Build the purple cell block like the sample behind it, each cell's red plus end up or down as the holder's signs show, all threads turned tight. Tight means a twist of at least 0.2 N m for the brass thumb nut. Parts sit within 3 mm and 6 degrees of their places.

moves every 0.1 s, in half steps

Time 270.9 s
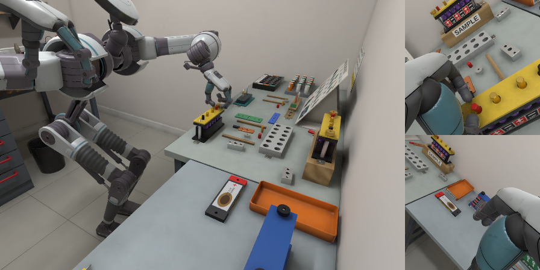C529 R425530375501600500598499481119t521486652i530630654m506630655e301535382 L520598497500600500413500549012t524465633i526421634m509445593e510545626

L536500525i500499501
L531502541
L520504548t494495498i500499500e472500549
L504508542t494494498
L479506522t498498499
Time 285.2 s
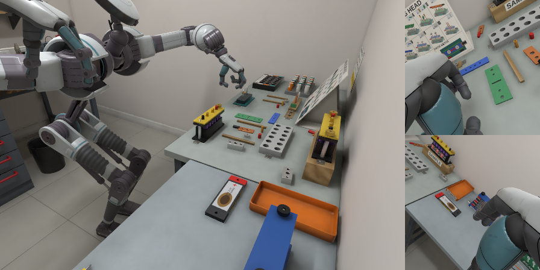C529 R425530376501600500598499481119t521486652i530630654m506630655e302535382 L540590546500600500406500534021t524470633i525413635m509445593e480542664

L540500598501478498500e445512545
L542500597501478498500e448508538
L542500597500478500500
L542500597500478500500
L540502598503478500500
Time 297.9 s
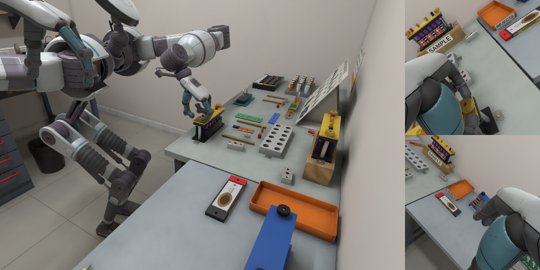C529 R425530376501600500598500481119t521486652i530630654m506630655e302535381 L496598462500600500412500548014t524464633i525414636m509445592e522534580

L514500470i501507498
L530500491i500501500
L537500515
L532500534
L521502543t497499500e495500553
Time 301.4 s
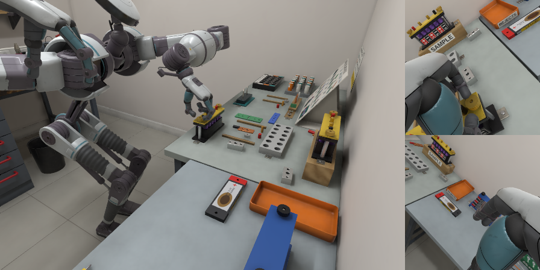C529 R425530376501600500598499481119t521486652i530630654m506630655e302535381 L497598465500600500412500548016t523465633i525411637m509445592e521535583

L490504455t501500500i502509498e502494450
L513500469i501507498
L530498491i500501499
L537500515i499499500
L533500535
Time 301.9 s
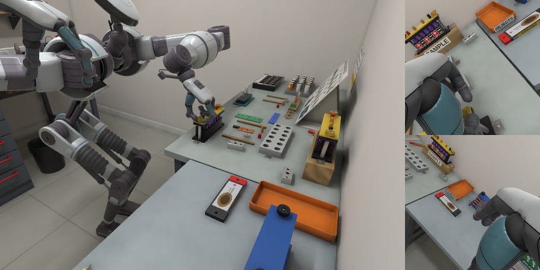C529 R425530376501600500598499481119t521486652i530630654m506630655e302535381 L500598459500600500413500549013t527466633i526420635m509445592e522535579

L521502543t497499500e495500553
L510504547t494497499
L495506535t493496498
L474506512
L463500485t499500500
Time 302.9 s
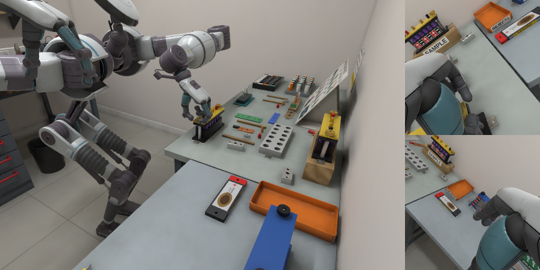C529 R425530375501600500598499481119t521486652i530630654m506630655e302535381 L496598458500600501413500548012t524465633i526420635m509445592e522534576

L537500515
L533500535e496502549
L521500543i500499500e495496556
L509504549
L503506537t493495498
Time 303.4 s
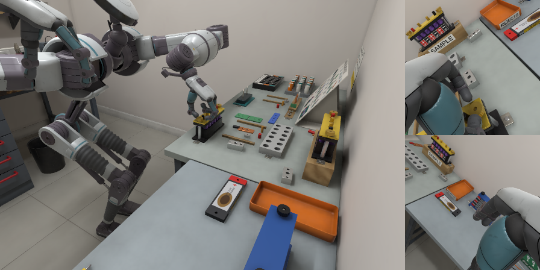C529 R424530376501600500598499481119t521486652i530630654m506630655e302535382 L502598466500600500412500548014t525466634i526419635m509445592e521535587

L500504516t497498499
Lt499500500
Lt501501500
hold
hold
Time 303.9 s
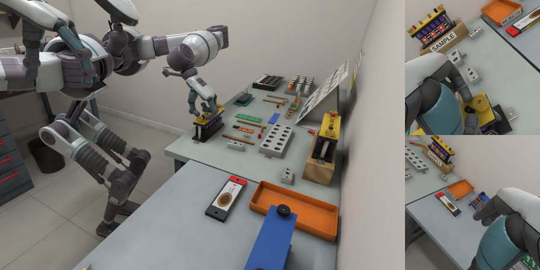C529 R425530376501600500598499481119t521486652i530630654m506630655e302535381 L502598468500600500413500548013t524465633i526419635m509445592e521535589

hold
L502500501
hold
hold
hold
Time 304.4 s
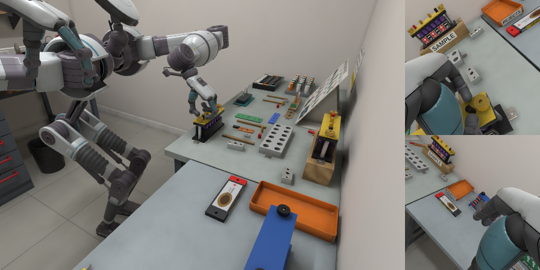C529 R425530376501600500598499481119t521486652i530630654m506630655e302535381 L502598468500600500413500548013t524465633i526419635m509445592e521535589

L481500497
L466500490
L464500475
L469502459e505496444
L481504453i501507498e503494446
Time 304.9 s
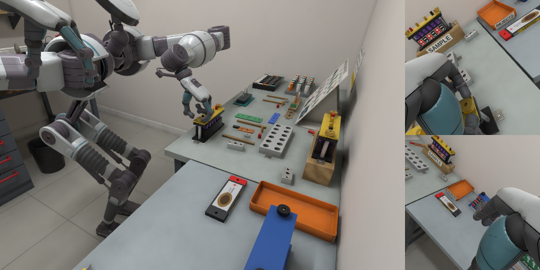C529 R425530376501600500598500481119t521486652i530630654m506630655e302535381 L496598462500600500412500548015t524465633i525414636m509445592e521535581

L501502462i501509498
L524500481
L537500502i500500501
L538500526i500498500
L526500540e497500557
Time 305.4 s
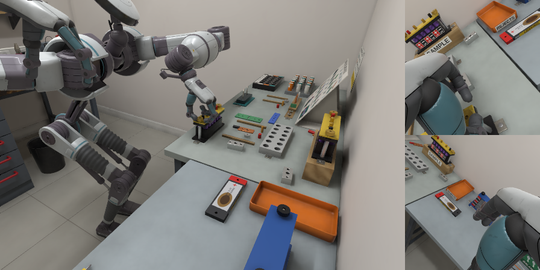C529 R425530375501600500598499481119t521486652i530630654m506630655e302535382 L501598461500600500413500549016t531468634i526419635m509445592e522535580

L514502548i500499500e493498552
L504506545t493496498e494500542
L485506524t495496499
L467502499t499499500
L462498474
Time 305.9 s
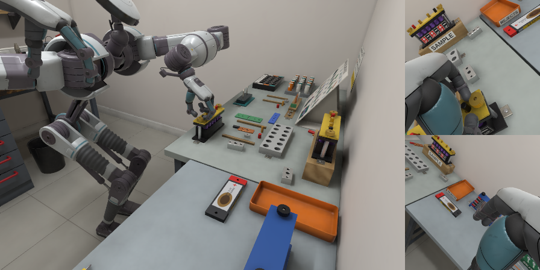C529 R425530376501600500598499481119t521486652i530630654m506630655e302535382 L499599467500600500412500548014t523464633i525415636m509445592e521535587

L468498458t501501500
L481502453i501507498e503494443
L502502460i502509497
L524498481i500504499
L537498502i500501500
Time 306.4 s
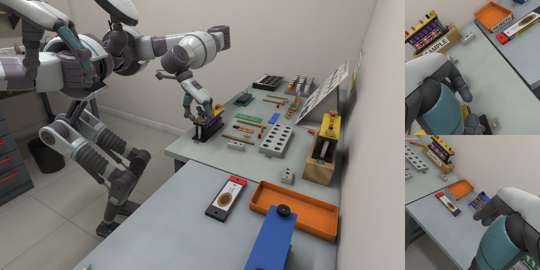C529 R425530375501600500598499481119t521486652i530630654m506630655e302535381 L499598458500600501412500548012t524465633i526420635m509445592e522535577

L536500525i499499500
L526502540i500499500e497502554
L516504550e494498555
L506506546t493496499
L484504523t495496499
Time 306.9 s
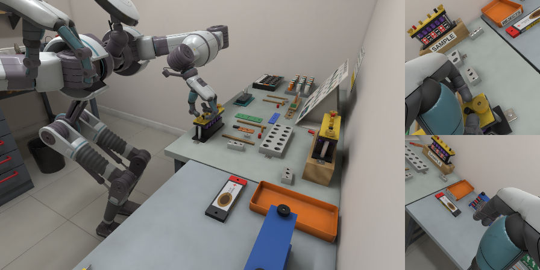C529 R425530376501600500598499481119t521486652i530630654m506630655e302535381 L502599468500600500412500548012t524465633i526419635m509445592e521535588

L466502498t499499500
L462500474
L468500458t501501500i500501500e505494444
L481502453i501507499e503496443
L501502462i501509498e502496463
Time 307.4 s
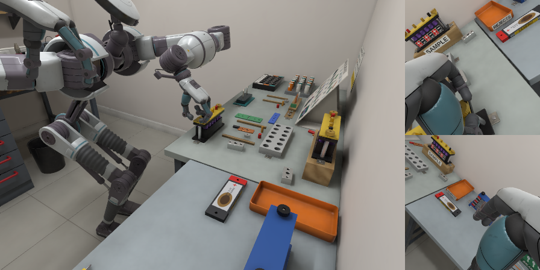C529 R425531375501600500598499481119t521486652i530630654m506630655e302535381 L496599460500600500412500548013t524465633i526418636m509445592e522535578

L524500481i500503499
L537500502
L536500525i500499500
L526500540i500499500
L514502548e495502556
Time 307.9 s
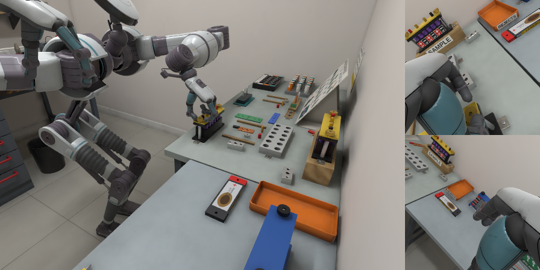C529 R424530375501600500598499481119t521486652i530630654m506630655e302535382 L501598463500600500413500548016t529468635i526419635m509445592e521535583

L507506545t493496498e494498545
L502504525t495496498
L498500509t499499499
hold
Lt501501501
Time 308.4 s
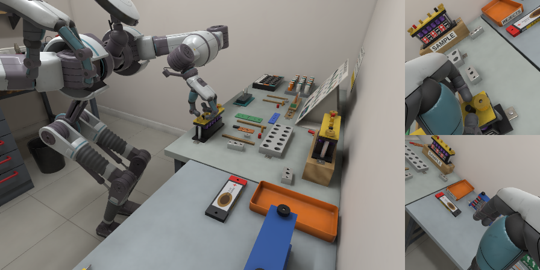C529 R425530376501600500598499481119t521486652i530630654m506630655e302535381 L502599468500600500413500548012t524464633i526419635m509445592e521535590

hold
hold
L483502496
L466500490
L464500475
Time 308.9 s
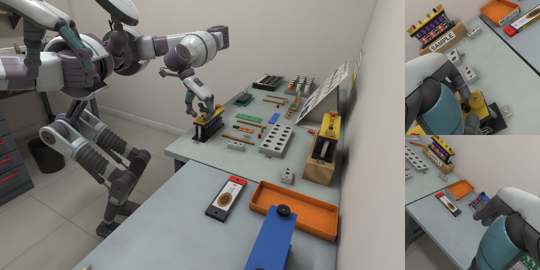C529 R425530376501600500598499481119t521486652i530630654m506630655e302535381 L499598467500600500412500548015t524465633i525414637m509445592e521535587

L469500459e505494444
L481502453i501507498e503492446
L499502460i501509498
L524498481
L537500502i500501500
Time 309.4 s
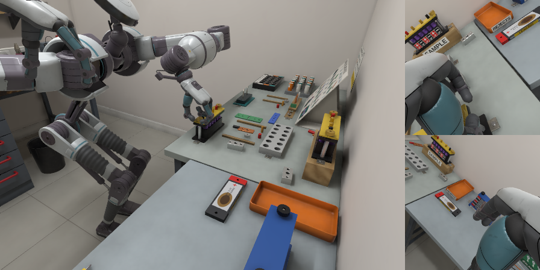C529 R425530375501600500598499481119t521486652i530630654m506630655e302535381 L499599458500600501412500548012t524465634i526421635m509445592e522535577

L538500526i500499500
L526502540i500498500
L514504548e493500552
L504506545t493495497e494498545
L484504523t495496497e499500517
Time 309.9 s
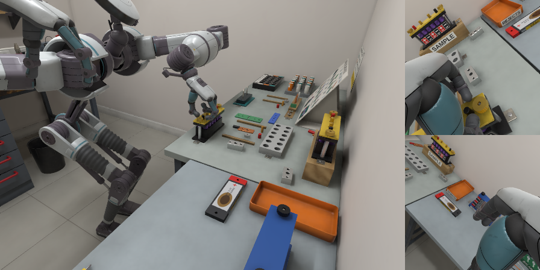C529 R425530376501600500598499481119t521486652i530630654m506630655e302535382 L502599468500600500412500548013t524465633i526419635m509445592e521535588

L466502498t499499499e503500484
L463498472e505494457
L469500459t501501501e503490443
L481502453i501507498
L499502460i502509498
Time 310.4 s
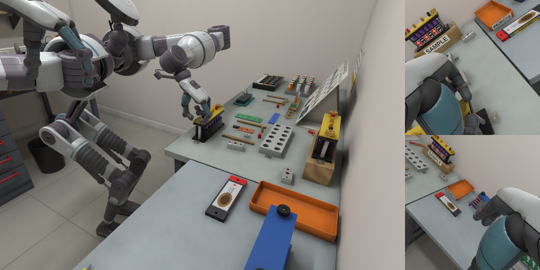C529 R425530375501600500598499481119t521486652i530630654m506630655e302535381 L496599460500600500412500548013t524465633i526418635m509445592e522534578

L524498481
L537500502i499500500
L536500525i499499500
L526500540e497502554
L516502550i500499500e494498555
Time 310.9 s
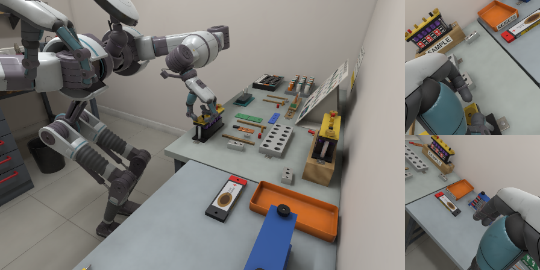C529 R424531375501600501598499481119t521486652i530630654m506630655e302535382 L501598462500600500413500549016t533468635i526419635m509445592e521535582

L503504549t493497499e494500547
L487504528t492496498e497502519
L467504502t497498499e502500486
L463500472t499500500e503492456
L471498460t501502500i500499500
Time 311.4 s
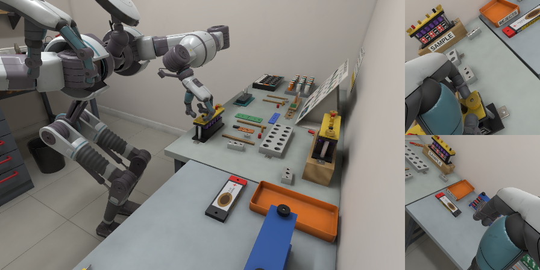C529 R426530376501600500598499481119t521486652i530630654m506630655e302535381 L498599465500600500412500548016t523464633i525412637m509445592e521535585

L494502476500496500500i501505498
L520504504500486500500i501507497
L524502512500458500500i501506498
L508502506500430500500e500482425
Re500500500 L497502497501416498500i500500501e489432397
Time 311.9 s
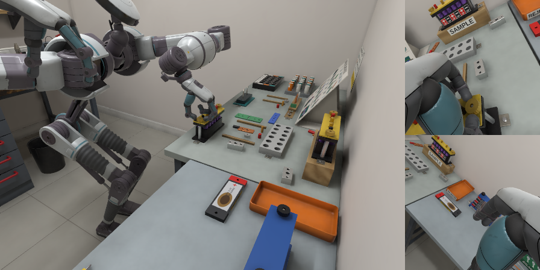C529 R425530376501600500598499481119t521486652i530630654m506630655e302535382 L500600465499600499401499512014t524466633i526420634m509445592e522534575

L494498495501418498500e473394397
L497496497503448497500i499498501e477420431
L499496502503480497500i500499500
Li500499500
hold
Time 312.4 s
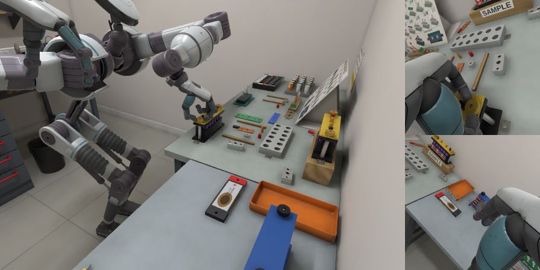C529 R425530376501600500598499481119t521486652i530630654m506630655e302535381 L499599465500600500402500481015t524466633i526418635m509445592e518520561

L501500498
hold
L501500498t500499500i500502500
Lt500496500i500505500
hold
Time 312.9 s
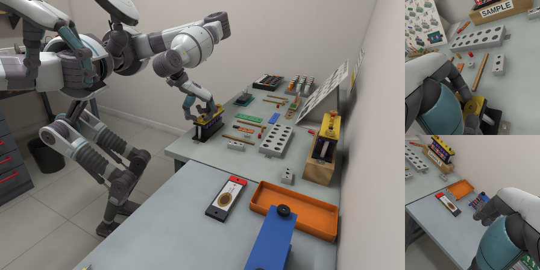C529 R425530376501600500598499481119t521486652i530630654m506630655e302535381 L499599464500600500402500481011t524464633i526421635m509445592e518520560

Lt500501500i500505500
Li500501500
Lt501494498i501506497m500500499
Lt502487495i503512493m500501496
Lt502485494i503514493
L500500500500502500500t502485494i503514493m500500496
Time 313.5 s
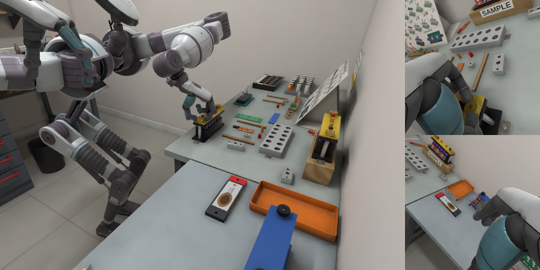C529 R425530376501600500598499481119t521486652i530630654m506630655e302535381 L499600464500600500402500481008t524463632i527423634m509446589e518520560

L501498498500514500500t502485494i502515493m500500496
L501498498500528500500t502484494i502516493m500500496e501494530
L501500498499534502500t502483493i503517492m500500496
L501500498499534502500m500500496
L503500500500534500500i503517491m500500496e501496540
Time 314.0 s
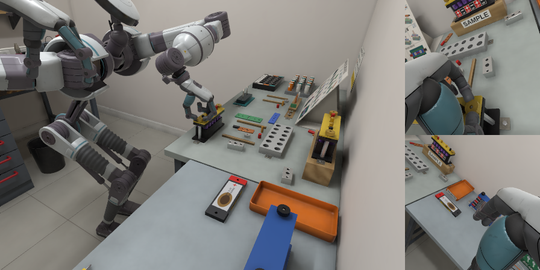C529 R425530376501600500598499481119t521486652i530630654m506630655e302535381 L500599464500600500400500506008t526462633i529423635m509446582e518520568

L501500498500534500500
L501500498500526500500m500499497
L501500498499518502500
L500500497499514502500
L500500497500512500500
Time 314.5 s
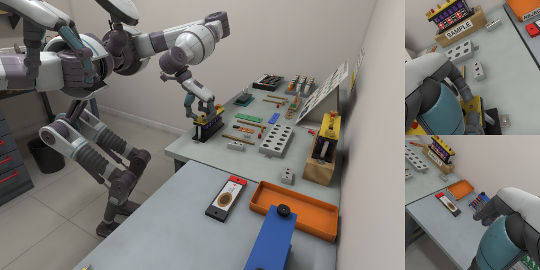C529 R425530376501600500598499481119t521486652i530630654m506630655e302535381 L500599464500600500403500525008t527462633i527423635m509445579e519520575

L500500497500512500500
L501500498500512500500
L501500498500514500500
L501500498500514500500
L500500497500512500500
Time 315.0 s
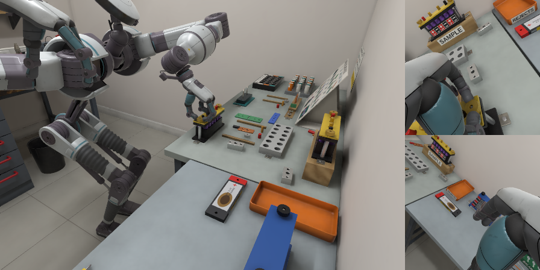C529 R425530376501600500598499481119t521486652i530630654m506630655e302535382 L500599464500600500407500536008t527463633i527423635m509445579e519521578

L500500497500512500500
L500500497500512500500
L501500498500512500500
L501500498502514501500t498483493m500499500e498500514
L498500499500514503500
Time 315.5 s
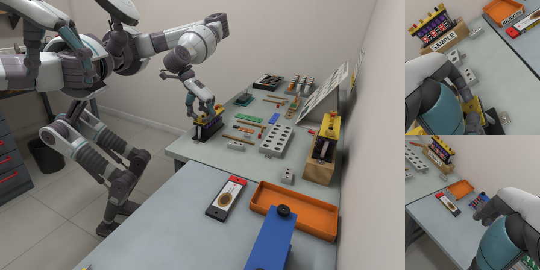C529 R425530376501600500598499481119t521486652i530630654m506630655e302535381 L500599464500600501411500545009t527463633i527423635m509444579e519521581

L498500499499512502500
L500502497500512500500
L500502497500514500500
L500502497500514500500e498498514
L500502497500522500500
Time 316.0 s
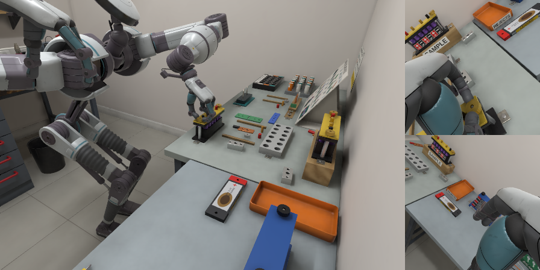C529 R425530376501600500598499481119t521486652i530630654m506630655e302535381 L501599464500600500417500556008t525462633i527423635m509444579e518522585

L498500496500532500500
L498500496500536500500
L498500496500534500500
L497500495500522500500
hold
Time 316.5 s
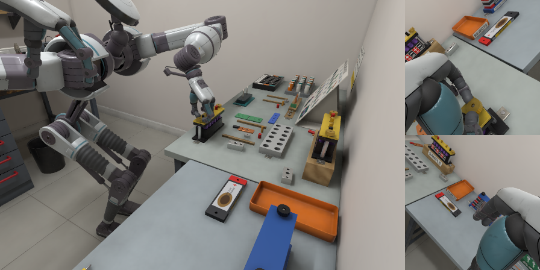C529 R425530376501600500598499481119t521486652i530630654m506630655e302535381 L501599464500600500433500574007t525461633i527424635m509444579e518524593

L494500495
hold
L498500499500500500500
hold
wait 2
L500500500500500500500
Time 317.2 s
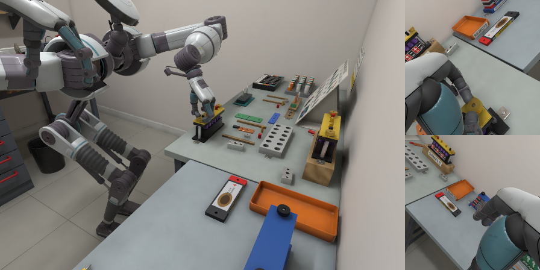C529 R425530376501600500598499481119t521486652i530630654m506630655e302535381 L502599465500600500432500574007t525461633i527424635m509444579e518525594

hold
Lt501483492i503519490
hold
L500500500500500500500
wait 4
Lt500490496i502511495
Lt500499500i500501500
Lt500501500i500499500
hold
Lt500501500
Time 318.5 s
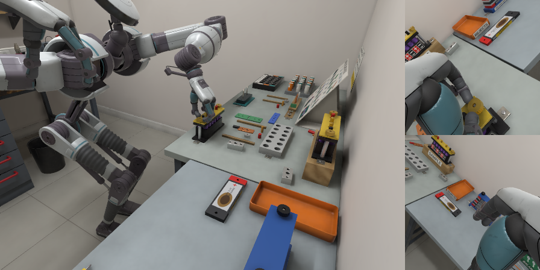C529 R425530376501600500598499481119t521486652i530630654m506630655e302535381 L502599465500600500432500573009t524463633i526423636m509444579e518525594

Lt500501500i500499500
Lt500505501i499496499
Lt500507501i499493499m500501506
Lt500504500m500502509
Lt500500499i500498500m500502509
L498500499500498500500m499500507
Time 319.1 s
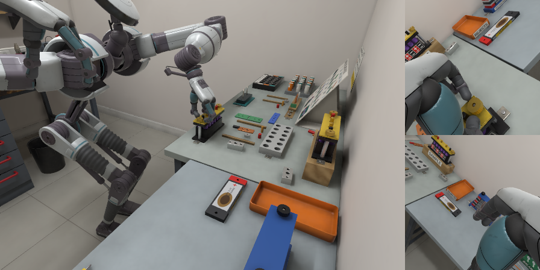C529 R425530376501600500598499481119t521486652i530630654m506630655e302535381 L502599465500600500432500573017t524468633i526416635m509446587e518525594

L494500495500492500500t500498500m499500505
L491500492500478500500
L493500496501458498500m500500502
L494500501501440498500e503480430
L494500501500426500500
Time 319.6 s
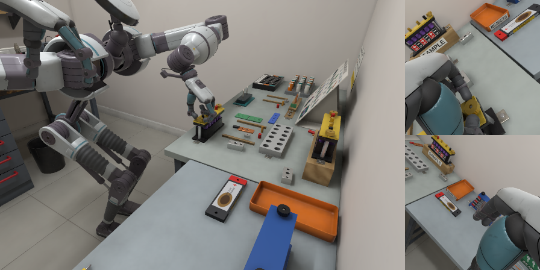C529 R425530376501600500598499481119t521486652i530630654m506630655e302535381 L500599464499600500414500550014t524466633i526417635m508446593e519523584

L497500500501424498500e500482406
L497502500501430498500
L497500500501444498500e495488428
L497500500503462500500
L500500500503478500500
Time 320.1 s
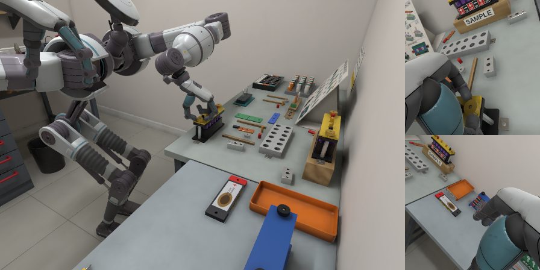C529 R425530376501600500598499481119t521486652i530630654m506630655e302535381 L499599464499600499400499497014t524466633i526417635m508446593e519520566

hold
L500500500
hold
hold
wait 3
L498500499
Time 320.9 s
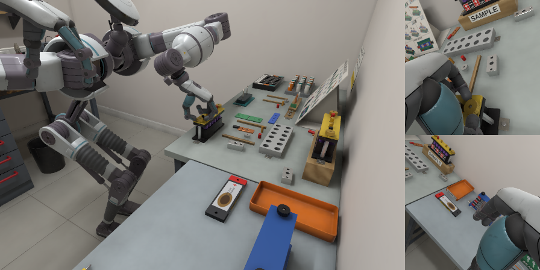C529 R425530376501600500598499481119t521486652i530630654m506630655e302535381 L499600464500600500400500493014t524466633i526417635m508446593e519521564

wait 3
Lt500498500i500503500
Lt500496500i500504500
Li500504500
Lt500497500i501505500
Lt500500499i500502499
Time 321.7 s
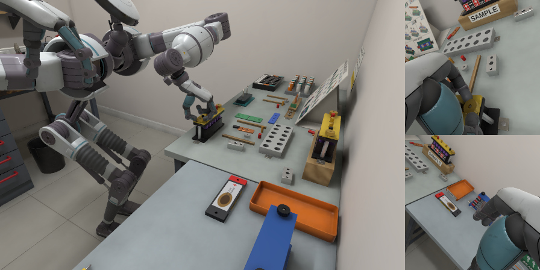C529 R425530376501600500598499481119t521486652i530630654m506630655e302535381 L499599464500600500400500493010t524463634i526421635m508446593e519521564

Lt501493496i502508496m500500497
Lt502486493i503514493m500501496
Lt502484493i503516492m500500496
L500498500500504500500t502484493i503517492m500500496
L500498500500510500500m501500496
L500498500500516500500m501500496
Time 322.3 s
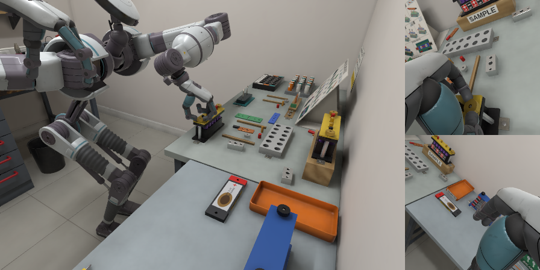C529 R425530376501600500598499481119t521486652i530630654m506630655e302535381 L499600464500600500400500496007t525462632i527422635m509446586e519521565

L501498498500518500500t501484493m500500496
L500498497500518500500
L500500497500518500500m500500496
L500500497498516499500
L500498497498512499500
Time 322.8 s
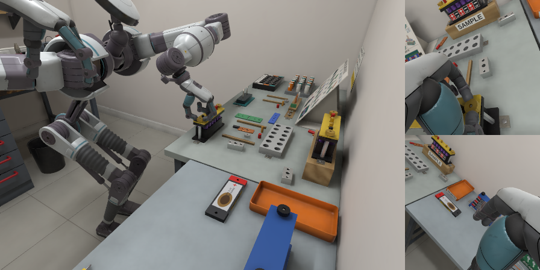C529 R425530376501600500598499481119t521486652i530630654m506630655e302535381 L499600465500600500401500511007t525461632i527422635m509446580e519521570

L500500497500508500500m500498498
L499500494500508500500
L499500494500508500500
L498500496500508500500
L498500496500506500500
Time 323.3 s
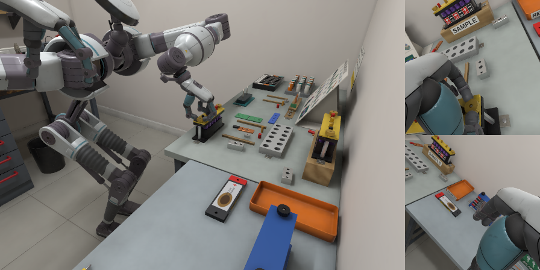C529 R425530376501600500598499481119t521486652i530630654m506630655e302535381 L499600465500600500401500517008t525461632i527422635m509444578e519522572

L498500496500506500500
L498500496500508500500e497494503
L498500496500508500500
L500500497501508498500
L500500497501508498500
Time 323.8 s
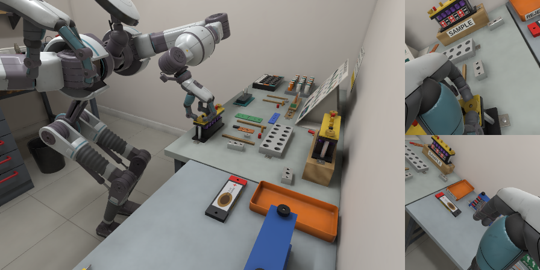C529 R425530376501600500598499481119t521486652i530630654m506630655e302535381 L500600464500600500403500522008t526461632i527422635m509444578e519521574

L498500496500508500500
L500500497500514500500
L500500497500518500500
L500498497500518500500
L501498498500516500500
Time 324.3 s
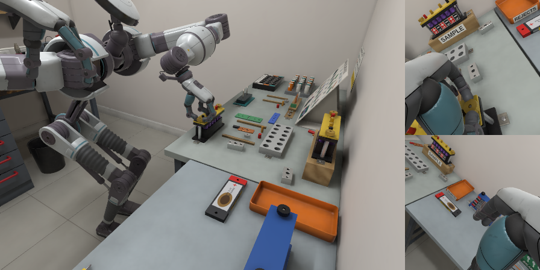C529 R425530376501600500598499481119t521486652i530630654m506630655e302535381 L500600464500600500406500534008t526461632i527422635m509444578e519522578

L500498500500512500500
L498498499500508500500
L498500499500506500500
L498500499500508500500
L498498499500508500500
